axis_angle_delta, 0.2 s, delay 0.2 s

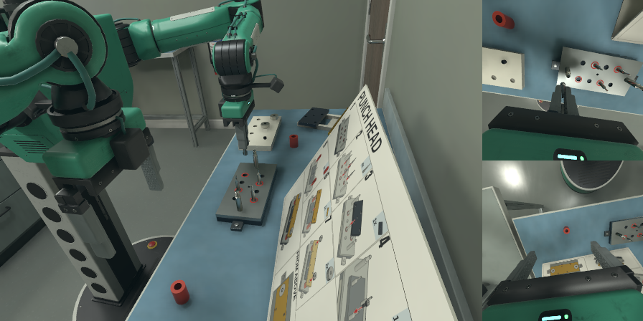R 467 -351 213, 0 0 -100, 0 100 0, 110. L 501 33 92, -2 1 -100, -1 -100 -1, 6. Base. Camera 708 -582 454, -29 79 -54, 96 26 -13

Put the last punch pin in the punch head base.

right position: 0.0 0.0 0.0
left position: 0.5 -4.1 -2.6; rotation: -0.72 -0.69 -0.12 0.4; gripper: 0.0
base: 0.0 0.0 0.0
